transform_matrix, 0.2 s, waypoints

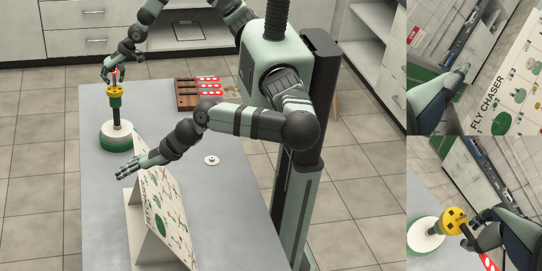R 525 -304 253, -3 -4 -100, 100 0 -3, 31, tips 13 18 105, 20 61 105, 6 61 105, -8 34 55. L 470 313 320, 1 0 -100, -96 27 0, 25, tips 47 -87 62, 23 -120 82, 3 -129 85, -15 -122 82. Base. Camera 590 1368 1292, -19 -77 -61, -98 21 4
right matrix: -0.006 1.000 -0.026 0.525 0.999 0.005 -0.040 -0.304 -0.040 -0.026 -0.999 0.253; gripper: 0.031; thumb: 0.013 0.018 0.105; index: 0.020 0.061 0.105; middle: 0.006 0.061 0.105; ring: -0.008 0.034 0.055
left matrix: -0.267 -0.964 0.005 0.470 -0.964 0.267 0.004 0.313 -0.006 -0.004 -1.000 0.320; gripper: 0.025; thumb: 0.047 -0.087 0.062; index: 0.023 -0.120 0.082; middle: 0.003 -0.129 0.085; ring: -0.015 -0.122 0.082
base: 0.000 0.000 0.000

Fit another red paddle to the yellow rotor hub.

right matrix: -0.005 1.000 -0.026 0.525 0.999 0.004 -0.040 -0.305 -0.040 -0.026 -0.999 0.262; middle: 0.005 0.060 0.106
left matrix: -0.267 -0.964 0.005 0.470 -0.964 0.267 0.004 0.313 -0.005 -0.003 -1.000 0.320; ring: -0.015 -0.121 0.082
